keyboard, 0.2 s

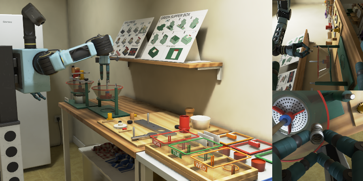R -191 211 1785, 0 100 -1, 11 -1 -99, 12, tips 19 -15 130, 19 13 130, -19 4 129, -19 -6 129. L -621 293 1903, 73 -3 -68, 4 100 0, 112, tips 19 66 131, 19 -66 131, -19 -66 131, -19 66 131. Base. Camera 448, 0 16 99, 100 1 0

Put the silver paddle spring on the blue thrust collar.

R> a7 r18 w36 e1 x12
